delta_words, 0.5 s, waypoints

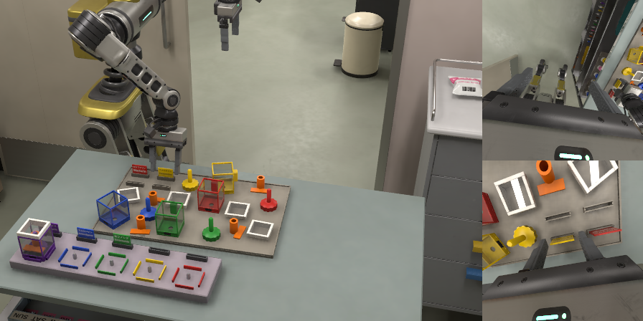R -220 1076 1560, -6 97 -23, -98 -1 21, 60. L -35 817 1877, 0 100 0, -25 0 -97, 110. Base. Camera 1123, 0 56 83, 100 0 0

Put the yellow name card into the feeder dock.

R right 0 tipaway 0 close 21 L right 0 B500500500
